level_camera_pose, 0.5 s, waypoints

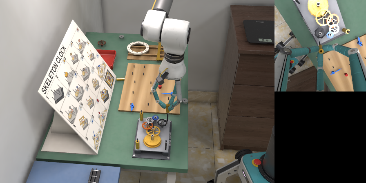R 91 849 926, -4 100 4, -46 -5 89, 7, tips 0 -9 199, 10 6 199, -8 5 199. Base. Camera 946, -1 65 76, 100 2 0
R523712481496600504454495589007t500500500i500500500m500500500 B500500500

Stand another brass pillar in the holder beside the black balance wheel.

R523718481496600504454494588000t500508497i487493494m512495495
